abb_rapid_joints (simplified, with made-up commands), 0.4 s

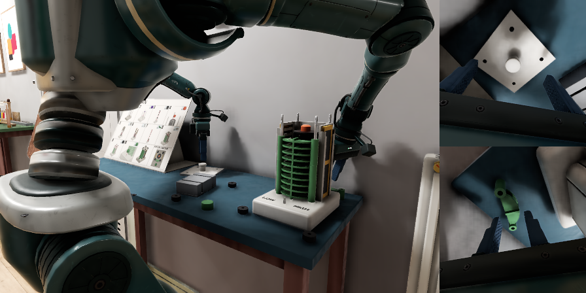R joints 87 31 -119 67 -63 49 -53, 566 -175 56, 7 30 -95, -98 20 0, 38. L joints 95 47 -123 97 -90 61 13, 460 261 74, 0 0 -100, -59 -81 0, 108. Torso joints 398. Base. Camera -184 -521 285, 67 72 -18, 73 -68 0
T_ROB_R: MoveAbsJ [86.6,30.5,-118.9,66.9,-63.5,48.6,-53.5], v10, fine, tool0;
T_ROB_R: g_MoveTo 37.8;
T_ROB_L: MoveAbsJ [94.7,46.9,-123.0,96.7,-90.1,60.5,13.0], v10, fine, tool0;
T_ROB_L: g_MoveTo 108.3;
Set_torso [397.6];
Set_base [0.0,0.0,0.0];

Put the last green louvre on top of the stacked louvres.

T_ROB_R: MoveAbsJ [83.0,28.9,-118.3,63.2,-63.4,47.1,-55.6], v80, fine, tool0;
Set_base [-0.1,0.0,0.0];
